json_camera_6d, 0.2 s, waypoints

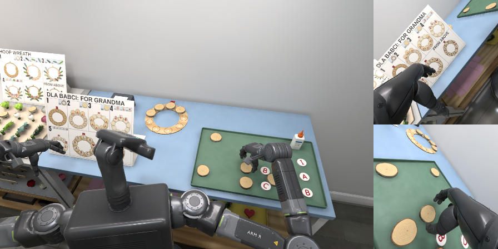R 266 166 1002, 1 70 71, -33 -67 67, 64, tips 15 7 124, 23 87 125, 6 87 125, -10 40 66, -22 39 59. L -530 145 897, 4 68 73, -52 64 -57, 96, tips 15 12 123, 21 -106 124, 4 -106 125, -13 -107 122, -28 -104 102. Base. Camera 880, -1 -70 -71
{"right": {"position": [0.266, 0.166, 1.002], "rotation": [-0.945, 0.237, -0.226, -0.328, -0.671, 0.665], "gripper": 0.064, "thumb": [0.015, 0.007, 0.124], "index": [0.023, 0.087, 0.125], "middle": [0.006, 0.087, 0.125], "ring": [-0.010, 0.040, 0.066], "little": [-0.022, 0.039, 0.059]}, "left": {"position": [-0.530, 0.145, 0.897], "rotation": [0.856, 0.358, -0.373, -0.516, 0.641, -0.569], "gripper": 0.096, "thumb": [0.015, 0.012, 0.123], "index": [0.021, -0.106, 0.124], "middle": [0.004, -0.106, 0.125], "ring": [-0.013, -0.107, 0.122], "little": [-0.028, -0.104, 0.102]}, "base": [0.000, 0.000, 0.000]}

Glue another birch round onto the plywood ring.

{"right": {"position": [0.265, 0.166, 1.003], "rotation": [-0.945, 0.237, -0.226, -0.327, -0.671, 0.666], "gripper": 0.065, "thumb": [0.015, 0.007, 0.124], "index": [0.023, 0.086, 0.125], "middle": [0.006, 0.087, 0.125], "ring": [-0.010, 0.040, 0.065], "little": [-0.021, 0.039, 0.059]}, "left": {"position": [-0.530, 0.145, 0.897], "rotation": [0.856, 0.357, -0.374, -0.516, 0.640, -0.570], "gripper": 0.096, "thumb": [0.015, 0.012, 0.123], "index": [0.021, -0.106, 0.124], "middle": [0.004, -0.106, 0.125], "ring": [-0.013, -0.107, 0.122], "little": [-0.028, -0.104, 0.102]}, "base": [0.000, 0.000, 0.000]}
